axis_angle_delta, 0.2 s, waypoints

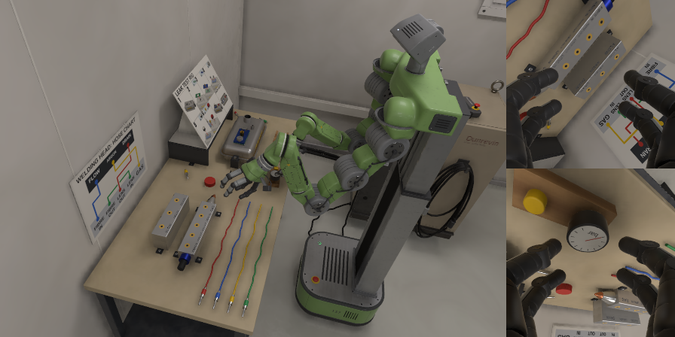R 451 47 91, 37 26 -89, -58 81 0, 56, tips 18 -36 146, 18 36 146, -18 36 146, -18 -36 146. L 561 395 251, 60 24 -76, 51 62 60, 64, tips 18 40 147, 18 -40 147, -18 -39 146, -18 39 146. Base. Camera 345 1250 1136, 13 -74 -66, -97 -23 7

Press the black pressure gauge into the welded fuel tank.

right position: 0.0 -0.3 -1.5; gripper: 5.6; thumb: 0.0 0.0 0.0; index: 0.0 0.1 0.0; middle: 0.0 0.0 0.0; ring: 0.0 0.0 0.0
left position: 0.0 0.0 0.0; gripper: 6.4; thumb: 0.0 0.0 0.0; index: 0.0 0.0 0.0; middle: 0.0 0.0 0.0; ring: 0.0 0.0 0.0
base: 0.0 0.0 0.0
